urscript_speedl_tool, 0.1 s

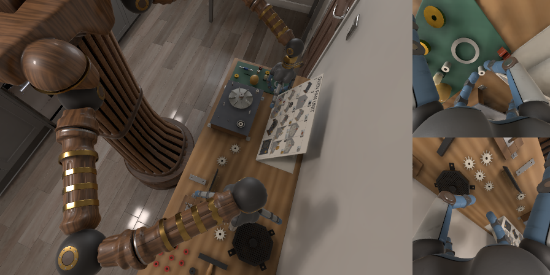R 94 801 83, 0 100 0, 32 0 95, 44, tips 0 -32 179, 146 0 157, 0 32 179, -146 0 157. L 390 1030 763, -4 99 -10, 94 0 -35, 23, tips 0 22 178, 146 0 157, 0 -21 179, -143 0 160. Base. Camera 1938, -2 91 41, 100 2 0

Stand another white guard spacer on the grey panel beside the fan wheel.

speedl(in_tool([0.000, 0.000, 0.000, 0.00, 0.00, 0.00]), a=5) # right
rq_move(198) # right
set_thumb([0.000, 0.000, 0.000]) # right
set_index([0.000, 0.000, 0.000]) # right
set_middle([0.000, 0.000, 0.000]) # right
set_ring([0.000, 0.000, 0.000]) # right
speedl(in_tool([0.000, 0.000, 0.000, 0.00, 0.00, 0.00]), a=5) # left
rq_move(231) # left
set_thumb([0.000, -0.025, 0.010]) # left
set_index([0.000, 0.000, 0.000]) # left
set_middle([0.000, 0.026, 0.000]) # left
set_ring([0.000, 0.000, 0.000]) # left
set_base([0.000, 0.000, 0.00])
